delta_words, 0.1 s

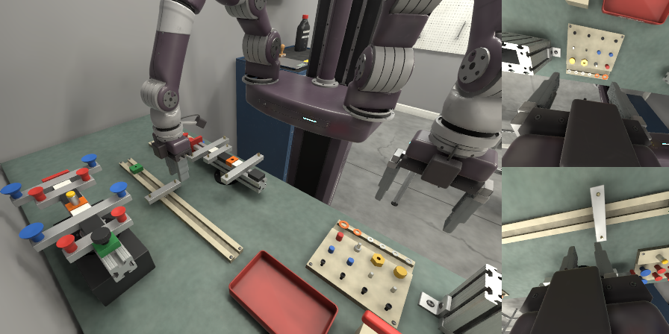R -193 412 501, 1 100 1, -76 0 65, 35. L 286 282 267, 0 100 -1, -75 1 66, 94. Base. Camera 501, 2 61 79, 100 -3 0

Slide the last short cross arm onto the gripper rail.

R left 37 down 16 near 3 tipleft 1 L right 0 tipaway 0 B500500500
